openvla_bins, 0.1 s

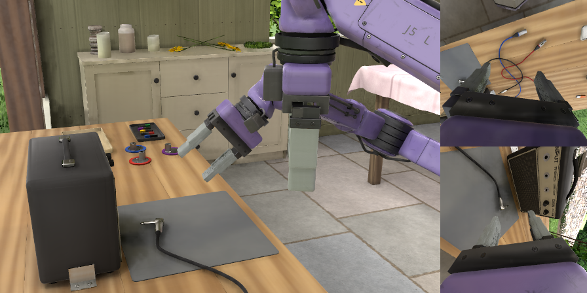R -44 30 922, -74 66 10, -65 -67 -37, 60. L 96 20 585, 0 95 33, -13 32 -94, 94. Camera 1267, 0 -95 -33

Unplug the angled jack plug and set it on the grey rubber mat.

done
